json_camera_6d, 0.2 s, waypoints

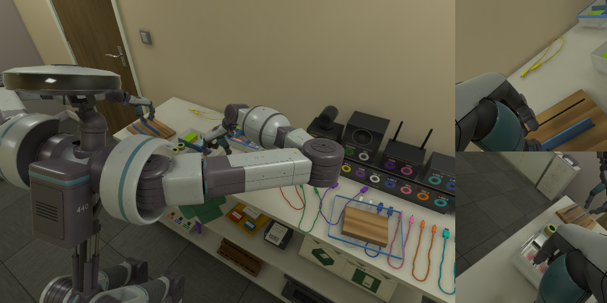R -49 12 1299, 12 77 63, -93 -13 33, 71, tips 21 -5 153, 21 120 155, 9 54 93. L -451 -184 1560, 9 74 67, -69 52 -49, 14, tips 21 -40 153, 30 -75 154, 6 -75 154. Base. Camera 943, -5 -76 -65
{"right": {"position": [-0.049, 0.012, 1.299], "rotation": [-0.335, 0.631, -0.700, -0.935, -0.128, 0.332], "gripper": 0.071, "thumb": [0.021, -0.005, 0.153], "index": [0.021, 0.120, 0.155], "middle": [0.009, 0.054, 0.093]}, "left": {"position": [-0.451, -0.184, 1.560], "rotation": [0.715, 0.420, -0.559, -0.694, 0.524, -0.494], "gripper": 0.014, "thumb": [0.021, -0.040, 0.153], "index": [0.030, -0.075, 0.154], "middle": [0.006, -0.075, 0.154]}, "base": [0.000, 0.000, 0.000]}

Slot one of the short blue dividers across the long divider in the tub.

{"right": {"position": [-0.049, 0.012, 1.299], "rotation": [-0.335, 0.630, -0.700, -0.935, -0.128, 0.332], "gripper": 0.071, "thumb": [0.021, -0.005, 0.153], "index": [0.021, 0.120, 0.155], "middle": [0.009, 0.054, 0.093]}, "left": {"position": [-0.450, -0.178, 1.565], "rotation": [0.715, 0.422, -0.557, -0.694, 0.524, -0.494], "gripper": 0.014, "thumb": [0.021, -0.041, 0.153], "index": [0.030, -0.075, 0.154], "middle": [0.006, -0.074, 0.154]}, "base": [0.000, 0.000, 0.000]}
